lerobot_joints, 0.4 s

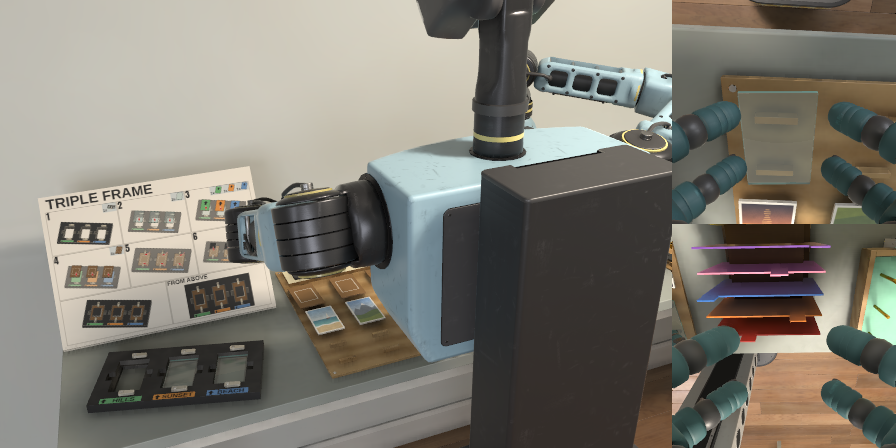R joints 103 68 -88 120 -79 99 -36, 400 -256 240, 0 0 -100, 0 -100 0, 45, tips 19 -31 115, 19 30 114, -19 30 114, -19 -30 114. L joints 68 12 -96 111 66 -89 13, 294 -36 32, 0 1 -100, -4 100 1, 45, tips 19 31 115, 19 -31 114, -19 -30 115, -19 31 114. Torso joints 697. Base. Camera -619 423 726, 86 -27 -42, -32 -95 -5
{"right_j1.pos": 102.5, "right_j2.pos": 67.6, "right_j3.pos": -88.2, "right_j4.pos": 120.3, "right_j5.pos": -79.0, "right_j6.pos": 99.2, "right_j7.pos": -36.3, "right_grip.pos": 40, "right_thumb_x.pos": 18.6, "right_thumb_y.pos": -30.9, "right_thumb_z.pos": 114.8, "right_index_x.pos": 18.6, "right_index_y.pos": 30.2, "right_index_z.pos": 114.2, "right_middle_x.pos": -18.6, "right_middle_y.pos": 30.2, "right_middle_z.pos": 114.2, "right_ring_x.pos": -18.6, "right_ring_y.pos": -30.2, "right_ring_z.pos": 114.2, "left_j1.pos": 67.7, "left_j2.pos": 12.4, "left_j3.pos": -95.8, "left_j4.pos": 111.5, "left_j5.pos": 66.0, "left_j6.pos": -88.8, "left_j7.pos": 13.1, "left_grip.pos": 40, "left_thumb_x.pos": 18.6, "left_thumb_y.pos": 30.8, "left_thumb_z.pos": 114.8, "left_index_x.pos": 18.6, "left_index_y.pos": -30.5, "left_index_z.pos": 114.4, "left_middle_x.pos": -18.6, "left_middle_y.pos": -30.3, "left_middle_z.pos": 114.6, "left_ring_x.pos": -18.6, "left_ring_y.pos": 30.6, "left_ring_z.pos": 114.5, "t1.pos": 697.4, "forward.pos": 0.0, "left.pos": 0.0, "turn_left.pos": 0.0}

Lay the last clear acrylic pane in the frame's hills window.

{"right_j1.pos": 102.5, "right_j2.pos": 67.6, "right_j3.pos": -88.2, "right_j4.pos": 120.2, "right_j5.pos": -79.0, "right_j6.pos": 99.1, "right_j7.pos": -36.3, "right_grip.pos": 40, "right_thumb_x.pos": 18.6, "right_thumb_y.pos": -31.0, "right_thumb_z.pos": 114.9, "right_index_x.pos": 18.6, "right_index_y.pos": 30.4, "right_index_z.pos": 114.1, "right_middle_x.pos": -18.6, "right_middle_y.pos": 30.4, "right_middle_z.pos": 114.1, "right_ring_x.pos": -18.6, "right_ring_y.pos": -30.4, "right_ring_z.pos": 114.1, "left_j1.pos": 67.2, "left_j2.pos": 11.2, "left_j3.pos": -96.1, "left_j4.pos": 110.5, "left_j5.pos": 65.2, "left_j6.pos": -88.3, "left_j7.pos": 13.3, "left_grip.pos": 40, "left_thumb_x.pos": 18.6, "left_thumb_y.pos": 30.1, "left_thumb_z.pos": 115.1, "left_index_x.pos": 18.6, "left_index_y.pos": -30.7, "left_index_z.pos": 114.3, "left_middle_x.pos": -18.6, "left_middle_y.pos": -30.0, "left_middle_z.pos": 115.0, "left_ring_x.pos": -18.6, "left_ring_y.pos": 30.8, "left_ring_z.pos": 114.4, "t1.pos": 697.4, "forward.pos": 0.0, "left.pos": 0.0, "turn_left.pos": 0.0}
